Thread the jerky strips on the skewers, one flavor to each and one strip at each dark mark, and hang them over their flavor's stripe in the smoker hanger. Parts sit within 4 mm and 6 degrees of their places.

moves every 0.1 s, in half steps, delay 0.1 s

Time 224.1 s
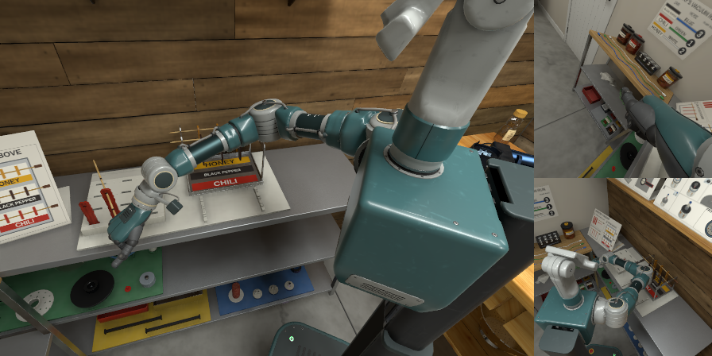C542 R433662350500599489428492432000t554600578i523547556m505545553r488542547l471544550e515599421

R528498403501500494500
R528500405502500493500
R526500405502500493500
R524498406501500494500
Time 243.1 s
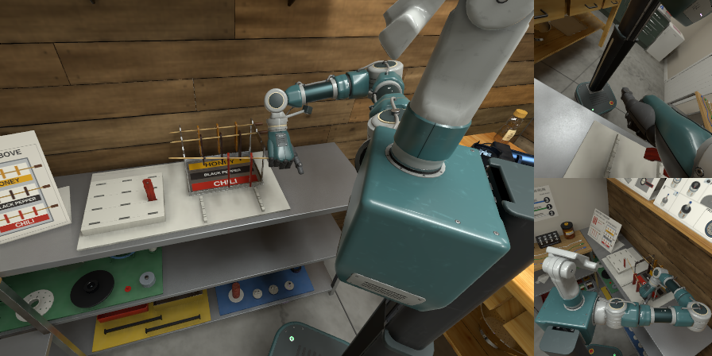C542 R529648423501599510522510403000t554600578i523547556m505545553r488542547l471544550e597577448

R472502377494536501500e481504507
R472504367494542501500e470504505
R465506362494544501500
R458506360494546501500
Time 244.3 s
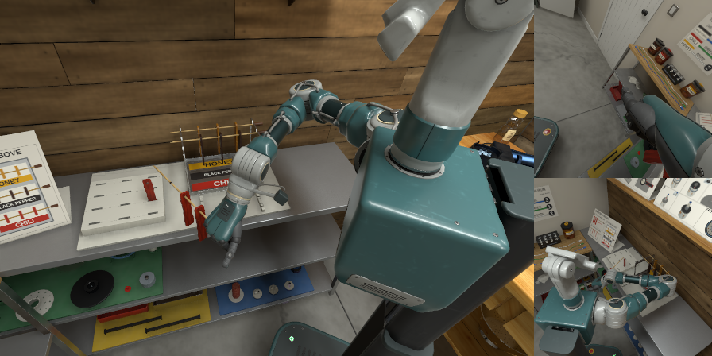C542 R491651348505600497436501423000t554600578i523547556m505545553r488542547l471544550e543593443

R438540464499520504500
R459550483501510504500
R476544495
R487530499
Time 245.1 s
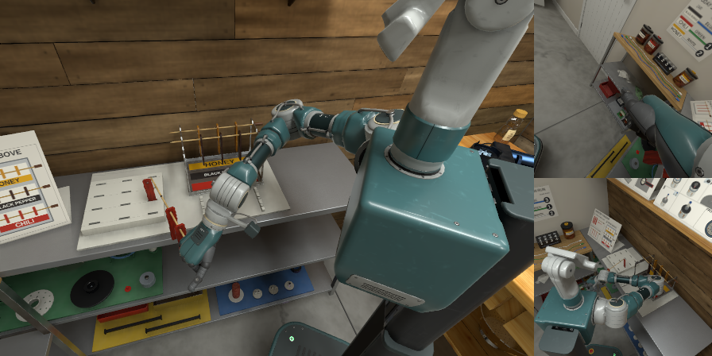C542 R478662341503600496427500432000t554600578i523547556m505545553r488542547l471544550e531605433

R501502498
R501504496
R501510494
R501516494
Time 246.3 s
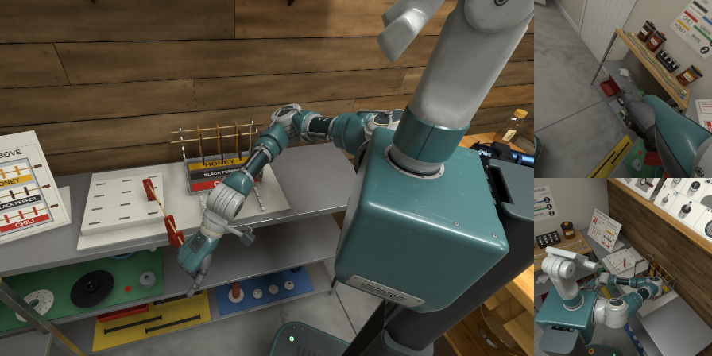C542 R475671342504600496428500431000t554600578i523547556m505545553r488542547l471544550e531608431

R498500500
hold
hold
hold
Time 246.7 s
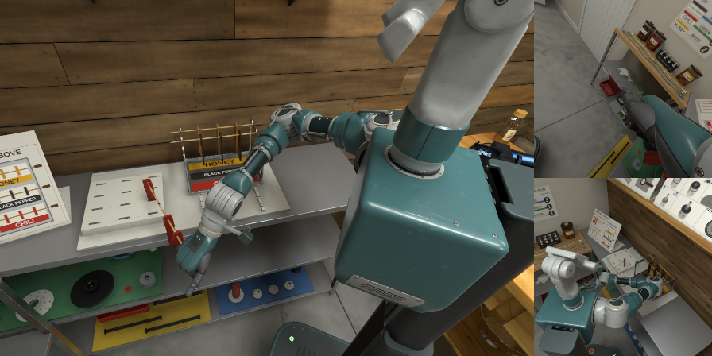C542 R475672342504600496428499431000t554600578i523547556m505545553r488542547l471544550e531607431

R500500498
R500500500502500501500
R499500502
R497500503
R496500507
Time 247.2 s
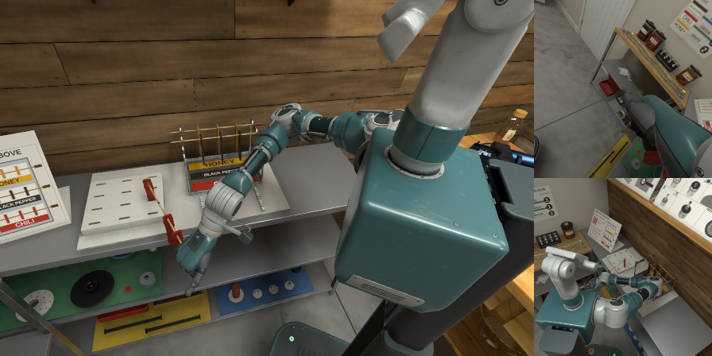C542 R474672343503600496428500431000t554600578i523547556m505545553r488542547l471544550e531607431

R494500510
R493500512
R490498511
R490498511
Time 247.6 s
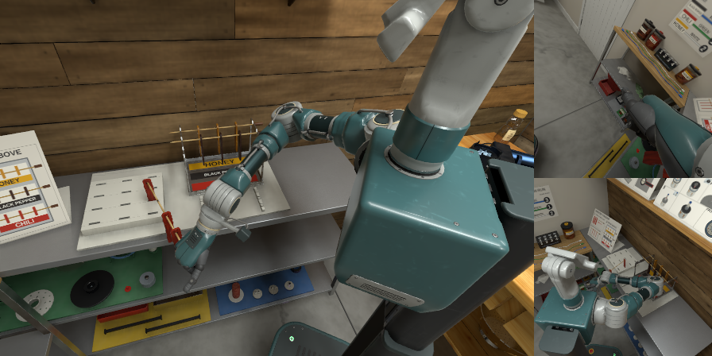C542 R473672345503600496428500431000t554600578i523547556m505545553r488542547l471544550e532606432

R489500513
R486500520
R482500527
R477500534
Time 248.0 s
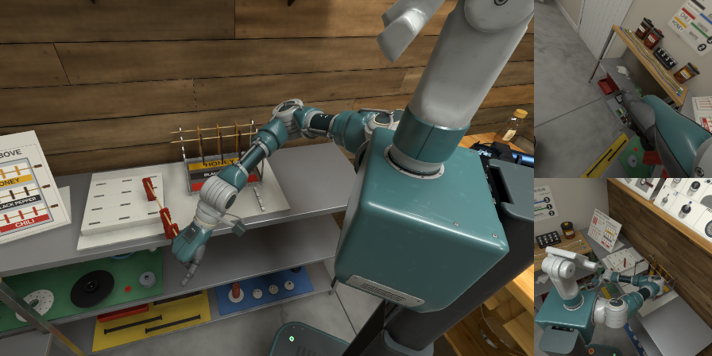C542 R470672349503600496428500431000t554600578i523547556m505545553r488542547l471544550e532605433

R475500535
R475500535
R478500530
R483500523e499486504
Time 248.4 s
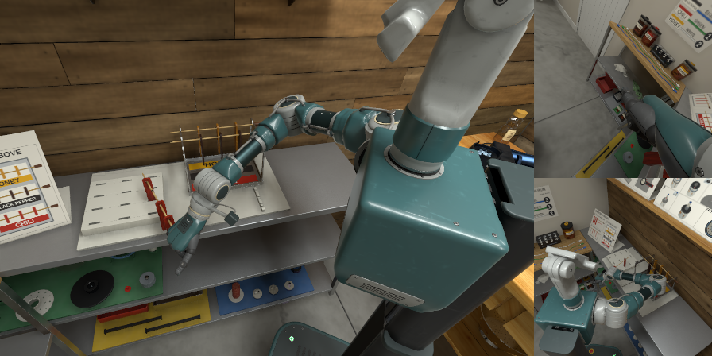C542 R465672357503600496428500431000t554600578i523547556m505545553r488542547l471544550e533602435

R491500514e499488502
R497498505
hold
hold
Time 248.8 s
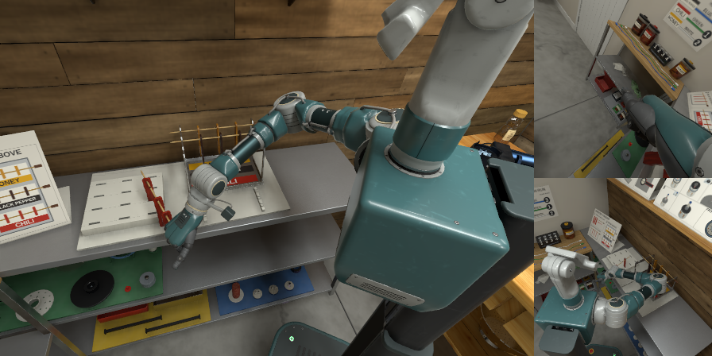C542 R463672360503600496428500431000t554600578i523547556m505545553r488542547l471544550e533600435

hold
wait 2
R501498498
R501494496
R503490495
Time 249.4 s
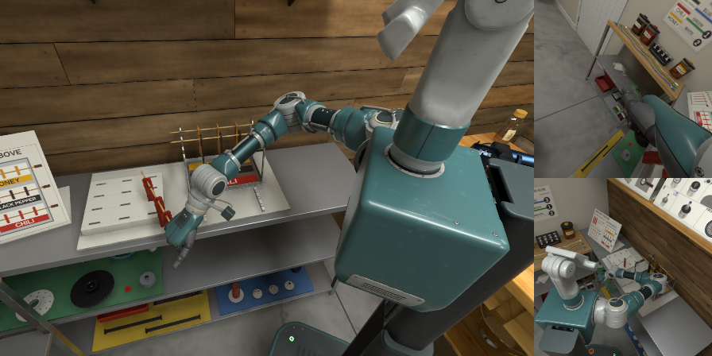C542 R463672360503600496428500431000t554600578i523547556m505545553r488542547l471544550e533600435

R503486495502500501500
R501482498
R500478498503500503500
R500476498505500503500
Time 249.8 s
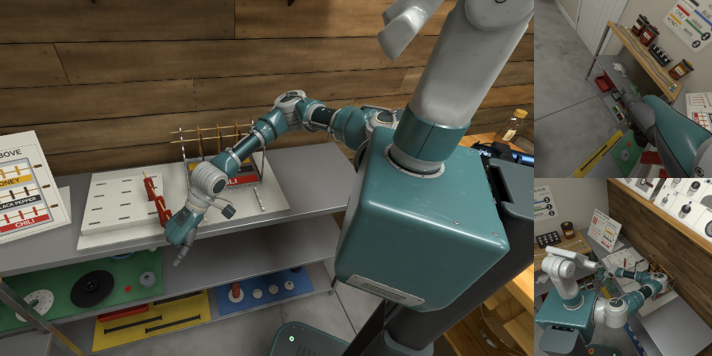C542 R463669359503600497428500431000t554600578i523547556m505545553r488542547l471544550e533599436

R500474500507500504500
R500472500508500506500
R499472502510500506500
R499474502510500506500
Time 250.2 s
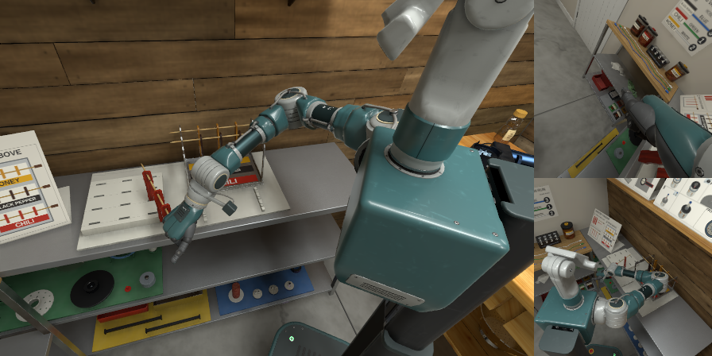C542 R463664360499600501428500431000t554600578i523547556m505545553r488542547l471544550e533597436

R498480500507500504500
R500488498505500503500
R501494498
R501496498
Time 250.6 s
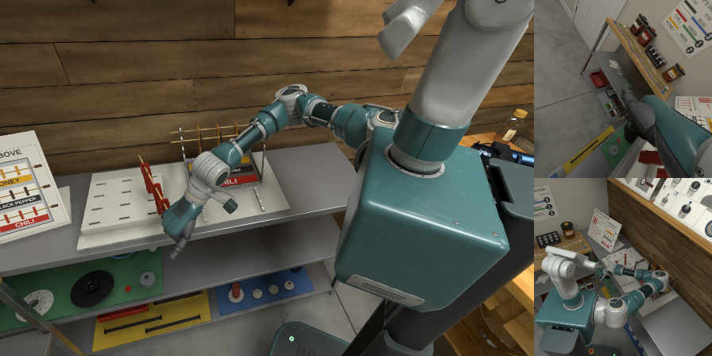C542 R462661361497600506428502431000t554600578i523547556m505545553r488542547l471544550e533595437

hold
hold
R506500492502498501500
R511502485
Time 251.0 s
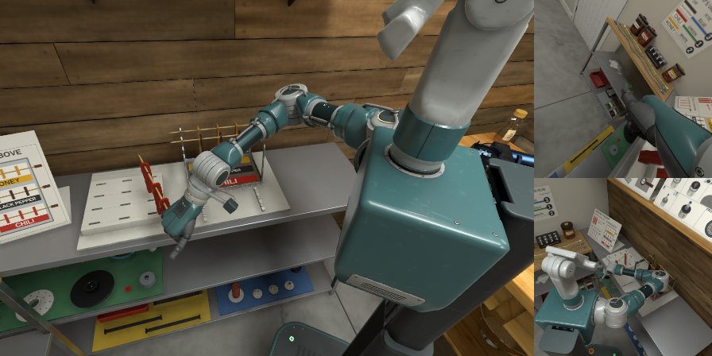C542 R462660361497600506428502431000t554600578i523547556m505545553r488542547l471544550e533595437

R522502472503496503500
R532504461503494503500
R543506448503490503500
R552506442505488503500e489514488
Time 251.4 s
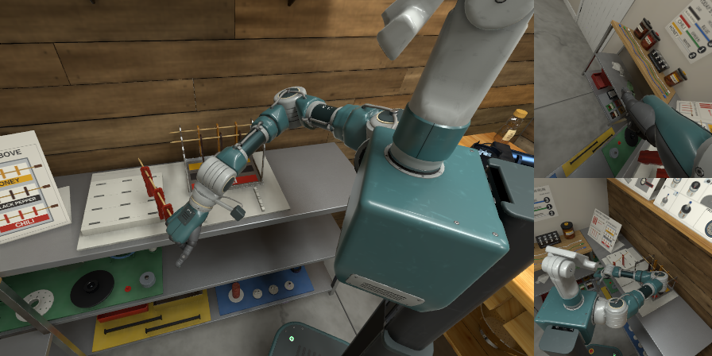C542 R467661355495600507430501429000t554600578i523547556m505545553r488542547l471544550e532596436

R558506449505486503500e494510493
R563506462505482503500
R567504486505478503500
R570502508505474503500
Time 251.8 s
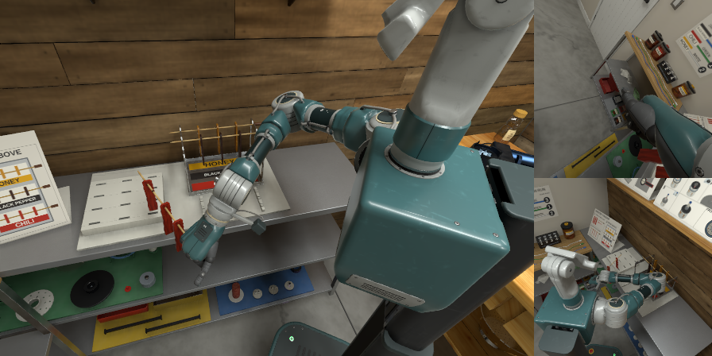C542 R478662346492599509439502421000t554600578i523547556m505545553r488542547l471544550e531599435

R569498537504468501500
R567496558504464499500
R564496577503462497500
R560496586505462497500
